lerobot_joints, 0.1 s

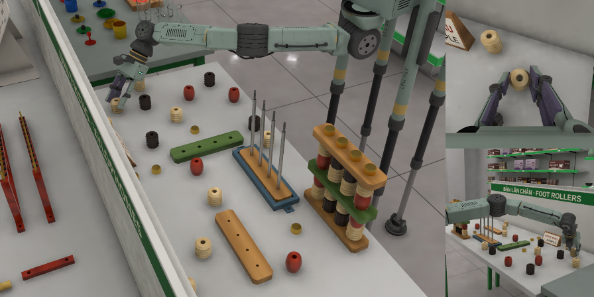R joints 13 100 110 58 -69 -72 94, 892 -403 41, 63 9 -77, 14 -99 0, 37. Torso joints 618. Base. Camera 1456 934 1021, -46 -61 -64, -80 60 0
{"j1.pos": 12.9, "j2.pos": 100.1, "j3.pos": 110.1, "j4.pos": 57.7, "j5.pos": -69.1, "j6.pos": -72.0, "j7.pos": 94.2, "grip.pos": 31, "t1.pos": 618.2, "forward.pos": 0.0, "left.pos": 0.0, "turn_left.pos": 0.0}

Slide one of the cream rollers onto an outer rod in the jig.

{"j1.pos": 12.2, "j2.pos": 102.5, "j3.pos": 110.9, "j4.pos": 59.0, "j5.pos": -71.3, "j6.pos": -72.2, "j7.pos": 94.5, "grip.pos": 23, "t1.pos": 618.2, "forward.pos": -0.2, "left.pos": 0.2, "turn_left.pos": 0.0}
